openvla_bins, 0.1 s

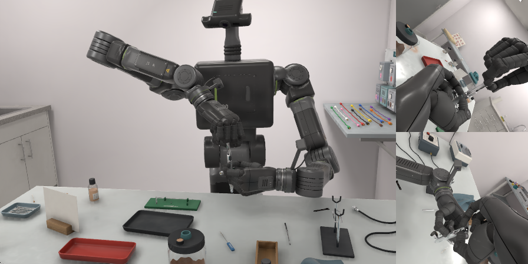R 84 46 971, 12 97 19, 72 5 -69, 0, tips 18 34 106, 20 56 108, 7 43 66, -10 40 59, -21 40 53. L 78 90 991, -71 -24 66, 70 -22 68, 0, tips 19 -35 106, 19 -55 108, 7 -45 63, -10 -43 56, -22 -42 51. Base. Camera 502, -4 -97 -24

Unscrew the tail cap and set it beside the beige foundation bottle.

129 128 128 126 106 124 0 128 128 128 128 128 128 128 128 128 128 128 128 128 128 128 128 128 128 128 128 128 0 128 128 128 128 128 128 128 128 128 128 128 128 128 128 128 128 128 128
